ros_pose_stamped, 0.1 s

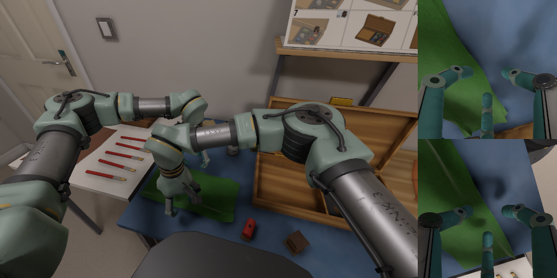R 347 182 46, 0 0 -100, -50 86 0, 50, tips 0 -33 146, 29 16 146, -28 17 146. L 517 184 51, 2 0 -100, 100 0 2, 50, tips 0 33 146, 28 -17 147, -29 -17 146. Base. Head 15 40. Camera 108 24 526, 74 20 -65, 26 -97 0
right_pose: {position: {x: 0.3471, y: 0.1822, z: 0.0458}, orientation: {x: -0.261, y: 0.965, z: -0.002, w: 0.001}}
right_gripper: {position: 0.0498}
right_thumb: {thumb_x: 0.0000, thumb_y: -0.0330, thumb_z: 0.1464}
right_index: {index_x: 0.0288, index_y: 0.0165, index_z: 0.1464}
right_middle: {middle_x: -0.0280, middle_y: 0.0166, middle_z: 0.1463}
left_pose: {position: {x: 0.5168, y: 0.1837, z: 0.0513}, orientation: {x: 0.707, y: 0.708, z: 0.006, w: 0.007}}
left_gripper: {position: 0.0498}
left_thumb: {thumb_x: 0.0000, thumb_y: 0.0330, thumb_z: 0.1462}
left_index: {index_x: 0.0282, index_y: -0.0166, index_z: 0.1467}
left_middle: {middle_x: -0.0285, middle_y: -0.0166, middle_z: 0.1464}
base: {forward: 0.0000, left: 0.0000, turn_left: 0.000}
head: {pan: 0.261, tilt: 0.697}

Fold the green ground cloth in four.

right_pose: {position: {x: 0.3484, y: 0.1781, z: 0.0285}, orientation: {x: -0.261, y: 0.965, z: -0.002, w: 0.001}}
right_gripper: {position: 0.0505}
right_thumb: {thumb_x: 0.0000, thumb_y: -0.0334, thumb_z: 0.1463}
right_index: {index_x: 0.0289, index_y: 0.0165, index_z: 0.1464}
right_middle: {middle_x: -0.0288, middle_y: 0.0165, middle_z: 0.1461}
left_pose: {position: {x: 0.5168, y: 0.1838, z: 0.0513}, orientation: {x: 0.707, y: 0.707, z: 0.006, w: 0.007}}
left_gripper: {position: 0.0496}
left_thumb: {thumb_x: 0.0000, thumb_y: 0.0331, thumb_z: 0.1462}
left_index: {index_x: 0.0287, index_y: -0.0168, index_z: 0.1464}
left_middle: {middle_x: -0.0287, middle_y: -0.0167, middle_z: 0.1464}
base: {forward: 0.0001, left: -0.0001, turn_left: 0.000}
